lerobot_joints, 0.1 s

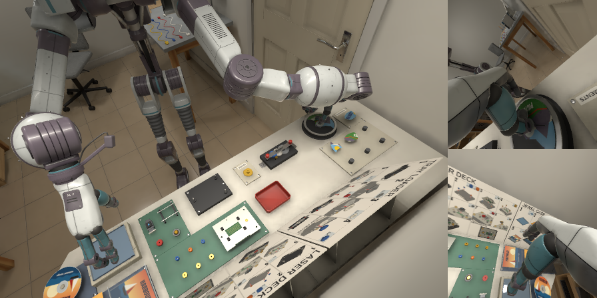R joints 59 20 -37 93 25 -93 35, 798 -92 292, 0 0 -100, 100 0 0, 119, tips 21 -14 152, 30 130 154, 6 130 155. L joints 72 12 103 71 -97 -109 108, 369 673 29, 10 -32 -94, 91 41 -4, 22, tips 24 -29 133, 25 -88 135, 8 -54 93. Torso joints 569. Base. Camera 1064 196 849, -61 5 -79, 21 97 -11
{"right_j1.pos": 58.6, "right_j2.pos": 20.1, "right_j3.pos": -36.7, "right_j4.pos": 92.6, "right_j5.pos": 24.9, "right_j6.pos": -92.8, "right_j7.pos": 35.3, "right_grip.pos": 100, "right_thumb_x.pos": 21.3, "right_thumb_y.pos": -13.5, "right_thumb_z.pos": 151.9, "right_index_x.pos": 29.9, "right_index_y.pos": 129.6, "right_index_z.pos": 153.6, "right_middle_x.pos": 5.7, "right_middle_y.pos": 130.3, "right_middle_z.pos": 154.5, "left_j1.pos": 71.7, "left_j2.pos": 12.4, "left_j3.pos": 102.6, "left_j4.pos": 70.9, "left_j5.pos": -97.3, "left_j6.pos": -109.1, "left_j7.pos": 108.0, "left_grip.pos": 18, "left_thumb_x.pos": 24.0, "left_thumb_y.pos": -29.0, "left_thumb_z.pos": 132.8, "left_index_x.pos": 25.0, "left_index_y.pos": -87.9, "left_index_z.pos": 134.9, "left_middle_x.pos": 8.4, "left_middle_y.pos": -53.9, "left_middle_z.pos": 92.9, "t1.pos": 568.6, "forward.pos": 0.0, "left.pos": 0.0, "turn_left.pos": 0.0}

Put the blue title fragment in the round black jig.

{"right_j1.pos": 58.6, "right_j2.pos": 20.2, "right_j3.pos": -36.7, "right_j4.pos": 92.6, "right_j5.pos": 24.9, "right_j6.pos": -92.8, "right_j7.pos": 35.3, "right_grip.pos": 100, "right_thumb_x.pos": 21.2, "right_thumb_y.pos": -13.5, "right_thumb_z.pos": 151.9, "right_index_x.pos": 30.0, "right_index_y.pos": 129.5, "right_index_z.pos": 153.6, "right_middle_x.pos": 5.7, "right_middle_y.pos": 130.2, "right_middle_z.pos": 154.5, "left_j1.pos": 72.2, "left_j2.pos": 12.3, "left_j3.pos": 102.7, "left_j4.pos": 71.3, "left_j5.pos": -97.9, "left_j6.pos": -109.0, "left_j7.pos": 107.8, "left_grip.pos": 18, "left_thumb_x.pos": 24.1, "left_thumb_y.pos": -27.0, "left_thumb_z.pos": 132.8, "left_index_x.pos": 24.7, "left_index_y.pos": -88.5, "left_index_z.pos": 134.7, "left_middle_x.pos": 8.4, "left_middle_y.pos": -53.9, "left_middle_z.pos": 92.5, "t1.pos": 568.6, "forward.pos": 0.0, "left.pos": 0.0, "turn_left.pos": 0.0}
